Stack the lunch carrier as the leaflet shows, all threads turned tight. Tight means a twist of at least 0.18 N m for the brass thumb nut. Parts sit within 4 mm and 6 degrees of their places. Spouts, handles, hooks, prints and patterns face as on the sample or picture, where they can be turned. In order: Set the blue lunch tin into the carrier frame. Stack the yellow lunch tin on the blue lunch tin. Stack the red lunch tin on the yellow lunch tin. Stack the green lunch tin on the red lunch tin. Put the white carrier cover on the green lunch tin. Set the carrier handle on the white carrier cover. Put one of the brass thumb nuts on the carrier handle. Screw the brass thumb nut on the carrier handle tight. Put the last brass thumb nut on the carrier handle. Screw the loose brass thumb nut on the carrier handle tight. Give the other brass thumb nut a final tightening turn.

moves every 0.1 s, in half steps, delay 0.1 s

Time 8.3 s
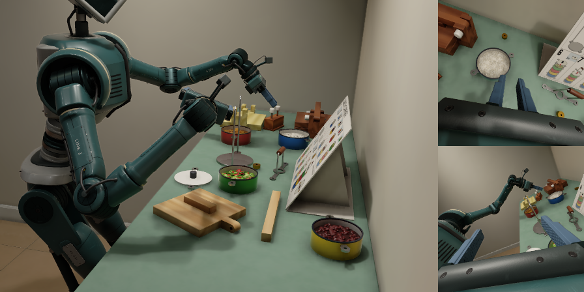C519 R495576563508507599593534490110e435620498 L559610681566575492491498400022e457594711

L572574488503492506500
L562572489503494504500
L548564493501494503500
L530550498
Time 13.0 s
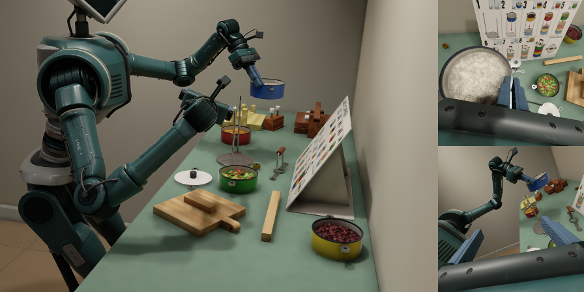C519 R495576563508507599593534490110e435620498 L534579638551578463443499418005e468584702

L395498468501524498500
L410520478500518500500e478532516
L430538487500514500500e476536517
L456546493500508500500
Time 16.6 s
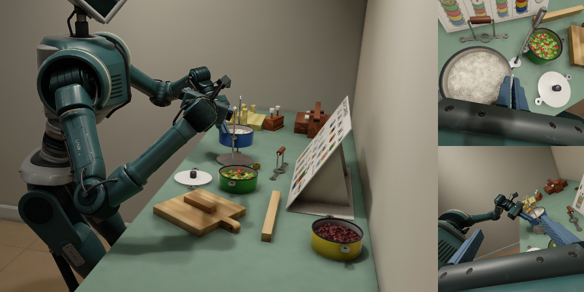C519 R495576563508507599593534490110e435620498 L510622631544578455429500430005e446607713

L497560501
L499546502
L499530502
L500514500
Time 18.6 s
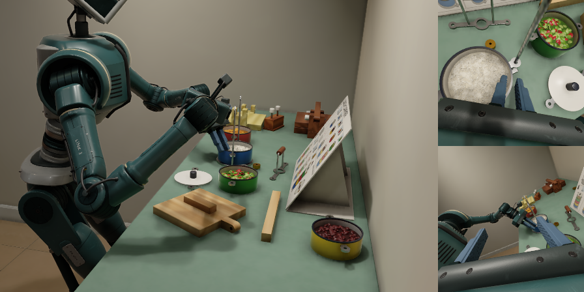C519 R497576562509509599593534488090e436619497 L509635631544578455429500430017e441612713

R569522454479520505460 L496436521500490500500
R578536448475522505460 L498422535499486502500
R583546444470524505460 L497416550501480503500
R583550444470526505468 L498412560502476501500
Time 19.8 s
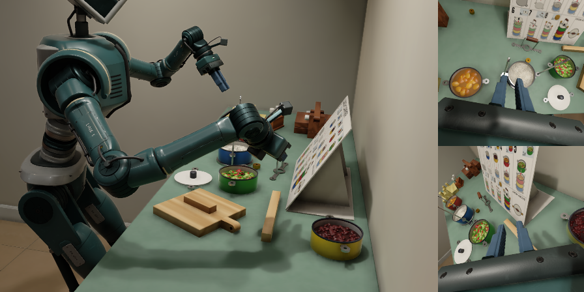C519 R543604530546560565570521432022e449601491 L509588665557579478465499406017e442589726

R570566446470526505500 L502428584501474503500e486446522
R569568450470524505500 L502430587502474501500e482440522
R560568457476520503500 L502438591502474501500e471444526
R550562465481516502500 L501444593502474501500e471450521
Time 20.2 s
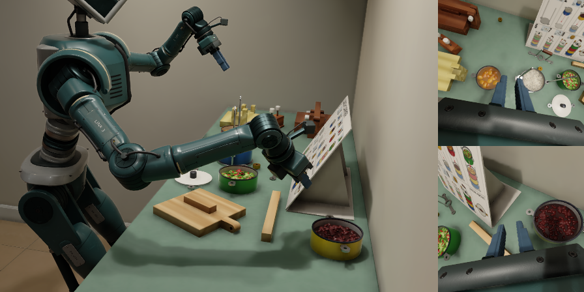C519 R557618518553574542556507418022e457598496 L509572682559580489484499401017e439579730

R533550476488512501500 L501454590500476500500
R520532488493506501500 L499464580500478500500
R509518496497502501500 L499478563500482500500
R504506500 L501488541502488501500
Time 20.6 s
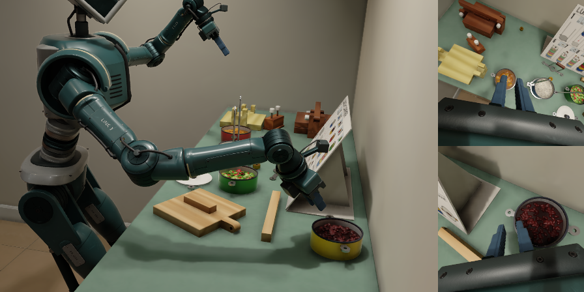C519 R564628512554578531549500413022e461598500 L509563701560580500501499400017e434571734

L500494522
hold
hold
hold
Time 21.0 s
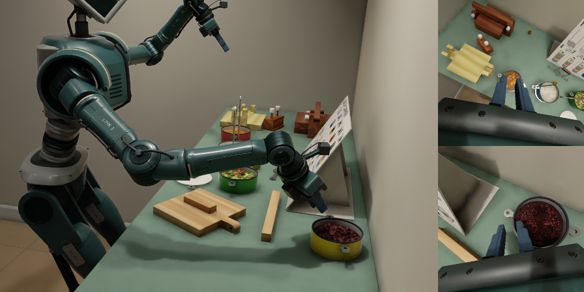C519 R565629512554578530549500413022e462598501 L509561707559580503506500400017e433570734

R504506502
R508514502
R512524504
R513530505
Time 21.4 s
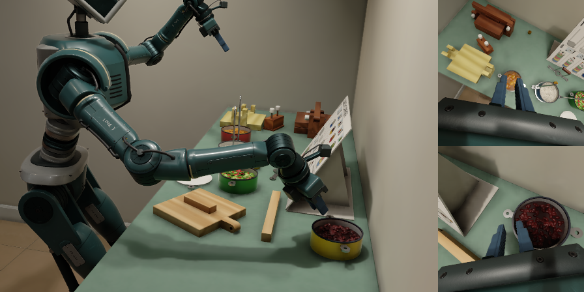C519 R566632512554578530549500413022e463598502 L509561707559580503506500400017e433570734

R512534504
R508530502
R504522502
R500514500
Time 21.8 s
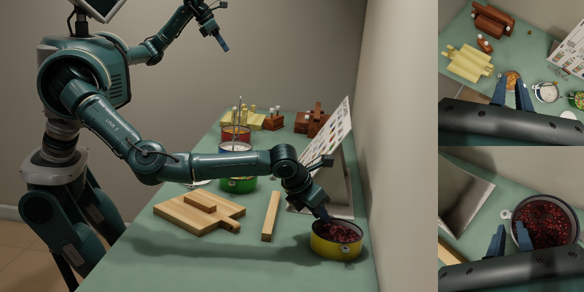C519 R568637513554578530549500413022e464599504 L509561707559580503506500400017e433570734

hold
R500502500
hold
R500500500500500500479
R500500500
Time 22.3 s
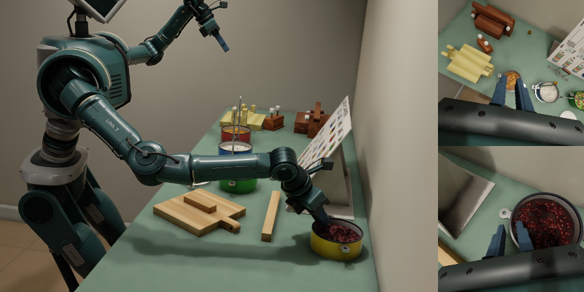C519 R568639513554578530549500413022e464600505 L509561707559580503506500400017e433570734

hold
hold
hold
hold
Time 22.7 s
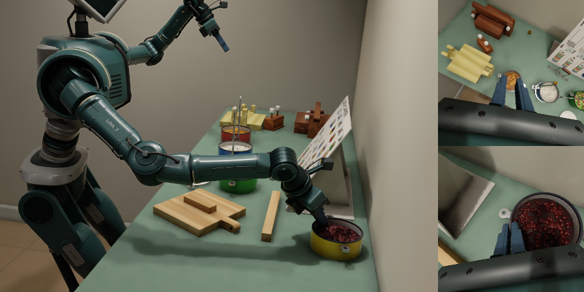C519 R568639513554578531549500413004e464600505 L509561707559580503506500400017e433570734

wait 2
R499492502
R496482503
R487462507e489502487
R476444517
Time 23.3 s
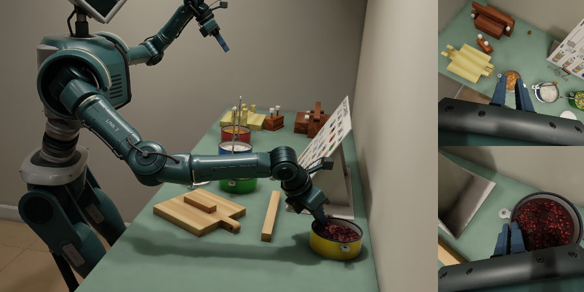C519 R567638513554579531549501413004e464599504 L509561706559580503506500400017e433570734

R458430530498502499500
R445424541498502499500
R438424551499502497500
R434428558499502497500
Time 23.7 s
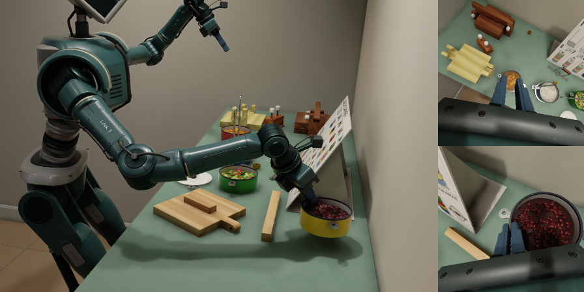C519 R560625519554579529548500412004e458600498 L509561706559580503506500400017e433570734

R433432564501504498500
R436432568
R436436573500502500500
R439436574498502499500e507496504
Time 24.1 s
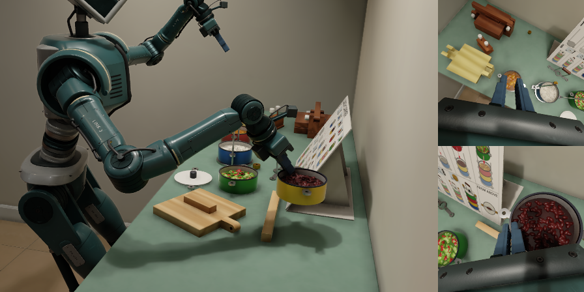C519 R545609534555578528545500411004e453598493 L509561706559580503506500400017e433570734

R441440580499504497500
R443440583
R446444587500502500500
R448446588500502500500
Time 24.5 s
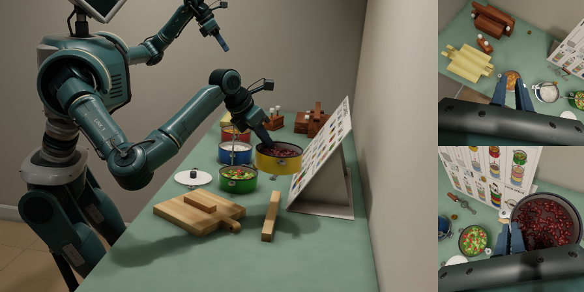C519 R534599548556578527543500410004e456597495 L509561706559580503506500400017e433570734

R451450591499502497500
R453452595499502497500e556476549
R458454600499502497500e559448546 L500500500
R461458601498502499500e557426538
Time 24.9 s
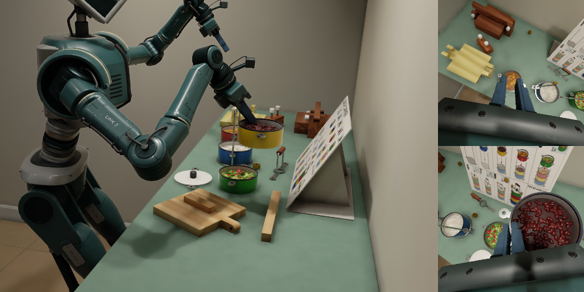C519 R523588569557578526541500409004e469591506 L509561706559580503506500400017e433570734

R463462602498502499500e554418544
R467466602500504500500e550414555
R473470605e546420564
R476472607499502497500e541422577
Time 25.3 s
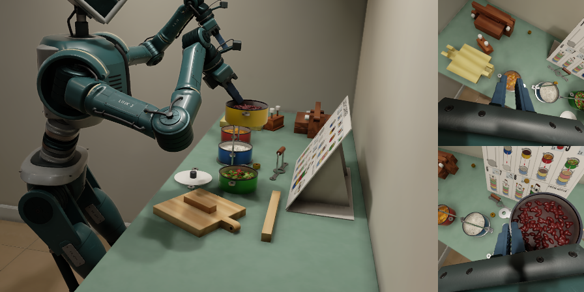C519 R517581588557579524539500408004e477578513 L509561706559580503506500400017e433570734

R480478609499502497500e537436589
R484480609499504497500e527432592
R491486610e519444598
R494490612498502499500
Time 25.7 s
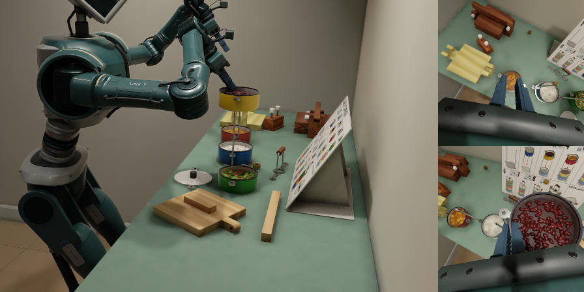C519 R513577611558578523537501407004e485564531 L509561706559580503506500400017e433570734

R499498612498502499500
R503502612499504497500
R509512608
R513522601501502498500
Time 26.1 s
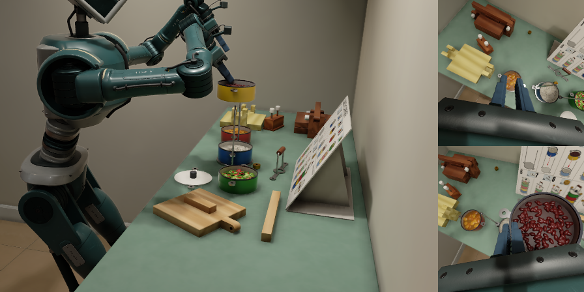C519 R513577634558579521534500406004e486558553 L509561707559580503506500400017e433570734

R513536583500502500500
R514546561
R508548536
R505544516
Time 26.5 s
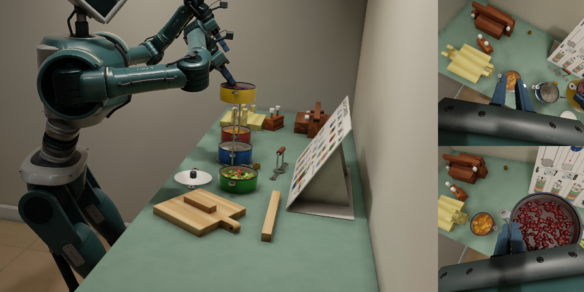C519 R515584652558579521533500406004e484559569 L509561707559580503506500400017e433570734

R503532504
R501520498
hold
hold
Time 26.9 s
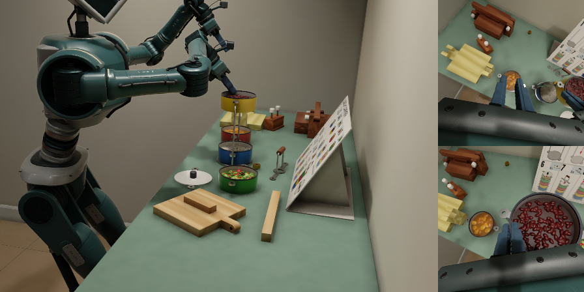C519 R516591655558578521533501406004e483563570 L509561706559580503506500400017e433570734

hold
R500498500496502498500
R500500500
R499502502
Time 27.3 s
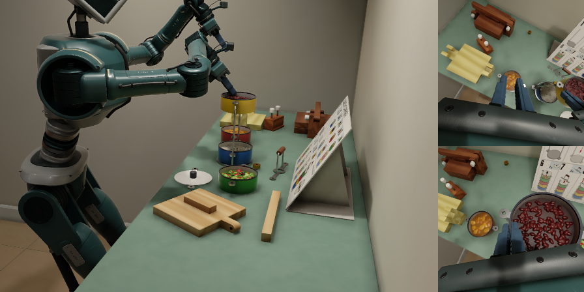C519 R516592655559579520532500405004e483563571 L509561706559580503506500400017e433570734

R499504502
R499506502
R500506500
R498506499
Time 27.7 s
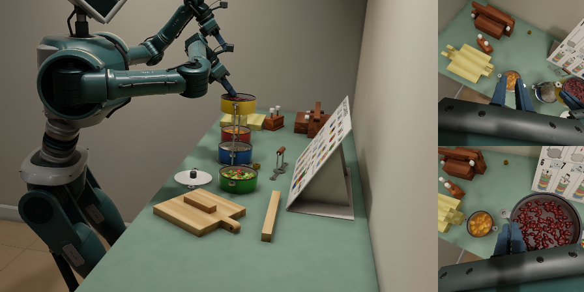C519 R516593655559579520532500405004e483564571 L509561707559580503506500400017e433570734

R499506497
hold
R500500500
hold
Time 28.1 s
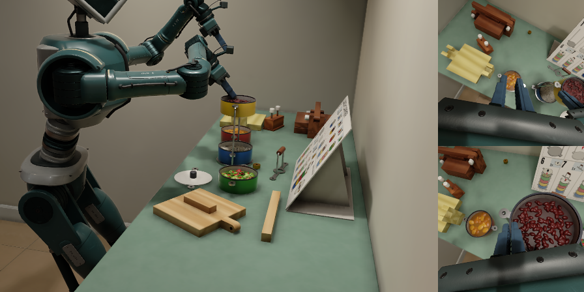C519 R516595655559579520532500405004e483564571 L509561707559580503506500400017e433570734

hold
hold
R498504499
R498514499
R498530499
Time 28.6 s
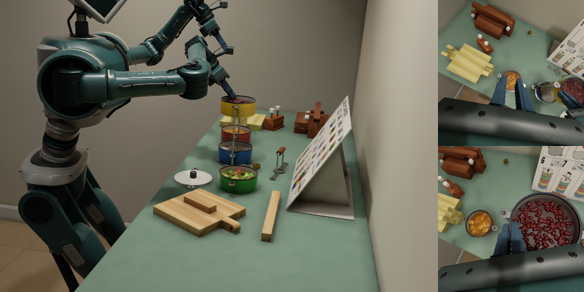C519 R516595655559579520532500405004e483565571 L509561707559580503506500400017e433570734

R500544500
R500556500
R500562500
R498566499
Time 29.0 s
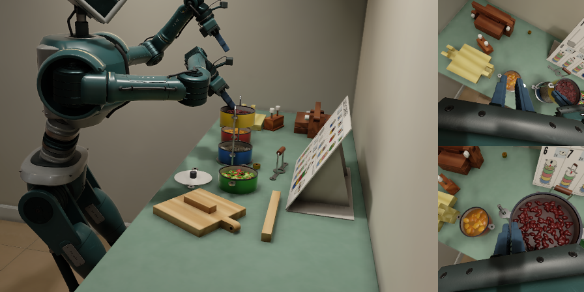C519 R516607655559578520532499405004e483571570 L509561707559580503506500400017e433570734

R498566499
R498562499
R501552498
R500538500
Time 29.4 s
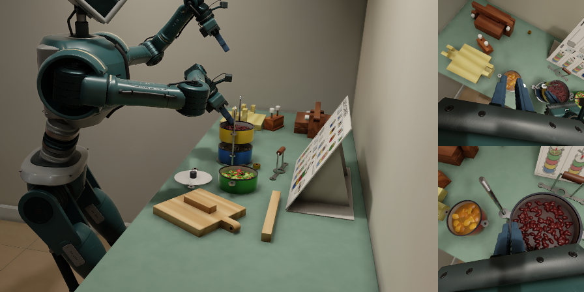C519 R516620655559579519532499405004e483576570 L509561707559580503506500400017e433570734

R498526499
R498514499
R500506500
hold
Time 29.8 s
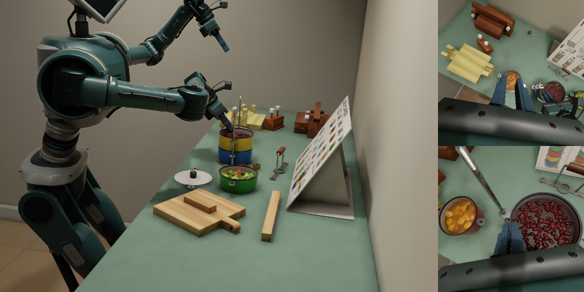C519 R516625655559578519532499405004e482580570 L509561706559580503506500400017e433570734

hold
R498502499500500500512
hold
R500502500
hold
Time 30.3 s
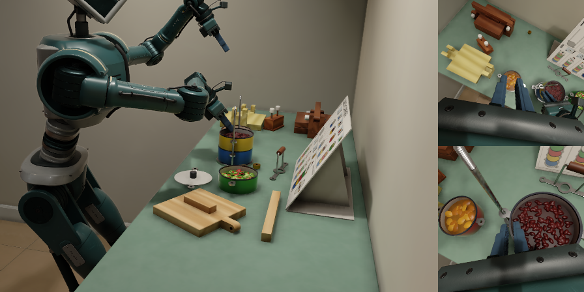C519 R516625655559579520532500405016e482580570 L509561706559580503506500400017e433570734

R500500500 L500502500500500500505
R500494500 L502510501500498500500
R498486499 L504524502499496502500
R496470495 L506548505499492502500
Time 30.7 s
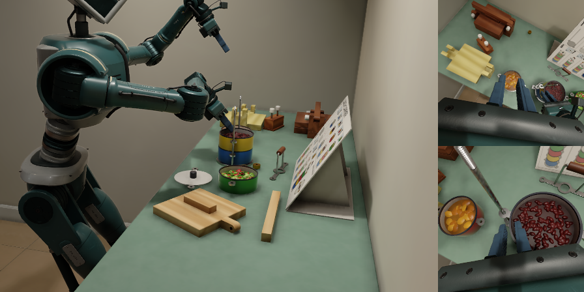C519 R516625655559578519532499405016e482580570 L509562707559580504506500400022e433571734

R489454490 L510570507499490502500
R482436482502502501500 L510590507498488504500
R474424471502504501500 L510602507499486506500
R476416454500508500500 L508608506499486506500
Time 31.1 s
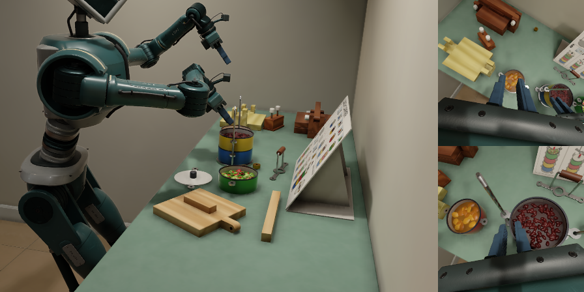C519 R514616653559579520532500405016e484576568 L511575708558581507513499401022e427574736

R477416443499508502500 L508608506500486504500
R484420431499508502500 L508608506498484504500
R491426426499508502500 L508608506498484504500
R499430419499508502500 L506608505499486506500
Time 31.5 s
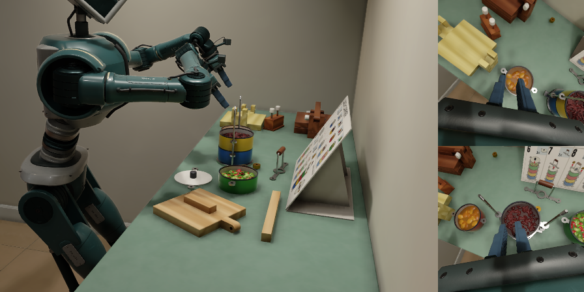C519 R509596640559579517527500404016e486566557 L513600709553584513525499403022e422579737

R504434414499508502500e502450427 L506606505500486504500
R508440410499508502500e497444419 L505596503500488504500
R511442409499510502500e489436418 L504582502499492502500
R512446407499510502500e484450417 L501560503499494502500
